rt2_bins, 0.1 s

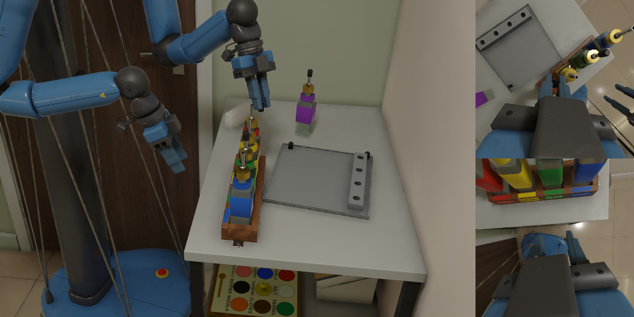R 311 -131 129, 40 14 -91, 32 -95 0, 45. L 465 29 238, 34 -26 -91, -62 -79 -1, 14. Base. Camera 771 -1067 807, -26 80 -54, 94 33 2

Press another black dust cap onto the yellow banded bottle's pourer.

0 128 128 128 128 128 128 133 125 118 129 128 128 128 240 128 128 128
